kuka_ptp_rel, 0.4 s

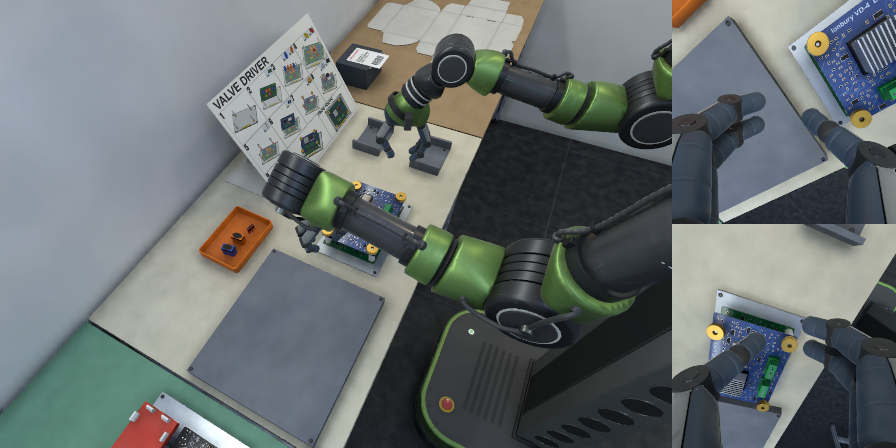R joints -11 -6 110 10 -65 166, 481 -127 129, 0 1 -100, -91 -41 0, 31, tips 0 -25 146, 12 24 146, -12 24 147. L joints -1 10 90 34 -112 57, 529 149 118, 20 -3 -98, -64 -76 -11, 31, tips 0 24 146, 12 -24 146, -12 -24 146. Torso joints 812. Base. Camera 283 507 766, 30 -50 -81, -88 -46 -5

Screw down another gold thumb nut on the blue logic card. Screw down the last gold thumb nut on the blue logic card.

R: PTP_REL {A1 3.17, A2 1.42, A3 1.71, A4 0.61, A5 -3.03, A6 -1.03}
R: GRIP(31.5)
L: PTP_REL {A1 8.36, A2 -4.03, A3 9.78, A4 4.45, A5 -1.15, A6 13.33}
L: GRIP(31.2)
